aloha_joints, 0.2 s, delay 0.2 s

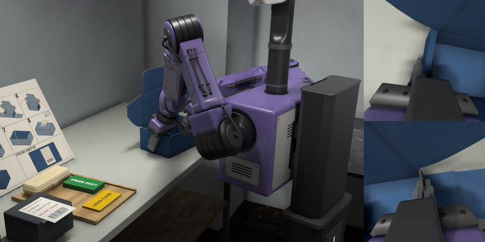R joints 100 54 79 127 -97 -87 103, 511 -148 882, 59 3 -81, 4 -100 0, 6. L joints 154 -4 32 119 -53 -30 91, 477 61 869, 43 1 -90, 3 -100 1, 14. Torso joints 640. Base. Camera -559 1136 1475, 61 -72 -33, -76 -65 1
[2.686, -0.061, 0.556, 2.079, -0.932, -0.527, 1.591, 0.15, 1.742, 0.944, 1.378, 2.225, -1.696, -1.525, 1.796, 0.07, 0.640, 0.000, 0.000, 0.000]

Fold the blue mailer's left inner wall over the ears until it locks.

[2.681, -0.115, 0.541, 2.074, -0.961, -0.500, 1.616, 0.13, 1.735, 0.941, 1.375, 2.211, -1.701, -1.519, 1.792, 0.00, 0.639, 0.000, 0.000, 0.000]
